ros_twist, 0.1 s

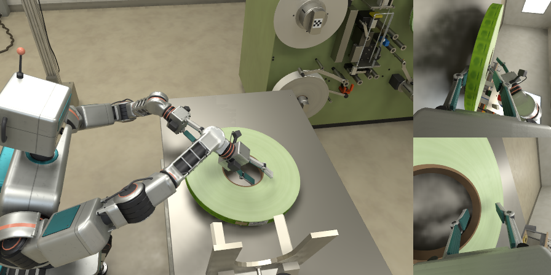R 911 -84 1012, 69 -13 -71, 67 -26 69, 74. L 737 104 1030, 69 -64 -33, 23 -24 94, 62. Camera 562 -918 2045, 12 71 -69, 99 -15 2

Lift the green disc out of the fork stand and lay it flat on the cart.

right_twist: {linear: {x: -0.010, y: -0.004, z: -0.006}, angular: {x: 0.00, y: 0.00, z: 0.00}}
right_gripper: {position: 0.074}
left_twist: {linear: {x: 0.012, y: -0.009, z: -0.044}, angular: {x: 0.22, y: 0.25, z: 0.01}}
left_gripper: {position: 0.068}
